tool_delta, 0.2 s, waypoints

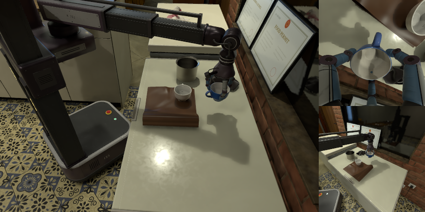R 273 609 757, 0 100 0, 2 0 100, 76, tips 0 -48 146, 39 22 146, -39 22 146. Camera 732, 0 68 73, 100 0 0

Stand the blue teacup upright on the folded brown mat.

R538511500500500495485t500510499i482492496m518492496
